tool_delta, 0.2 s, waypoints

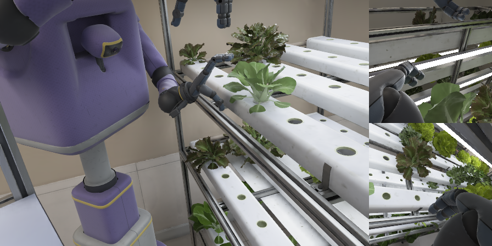R 21 52 586, -6 100 -1, 86 5 -51, 83, tips 17 -11 104, 26 92 107, 7 92 107. L 93 239 761, 91 20 -37, -19 98 6, 83, tips 17 31 91, 26 -113 92, 7 -113 92. Camera 1565, -5 41 91, 99 11 0

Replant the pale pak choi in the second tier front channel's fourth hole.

R500499499 L500500502500500500500t500501499i500500500m500500500
